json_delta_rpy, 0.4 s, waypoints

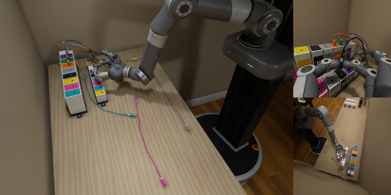R 695 -424 117, 63 -77 -7, -77 -64 3, 5, tips 0 -17 157, 30 94 176, 0 11 159, -30 94 176. Base. Camera 929 532 813, -35 -62 -70, -87 50 0

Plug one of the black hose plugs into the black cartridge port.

{"arm": {"position": {"x": 2.4, "y": -12.4, "z": -18.9}, "rotation": {"roll": -0.5, "pitch": 1.0, "yaw": 0.2}, "grip": 0.00, "thumb": {"thumb_x": 0.0, "thumb_y": 20.0, "thumb_z": -12.2}, "index": {"index_x": 0.0, "index_y": 0.1, "index_z": -0.1}, "middle": {"middle_x": 0.0, "middle_y": -31.4, "middle_z": -23.4}, "ring": {"ring_x": 0.0, "ring_y": 0.1, "ring_z": -0.1}}, "base": {"forward": 0.1, "left": 0.0, "turn_left": 0.0}}
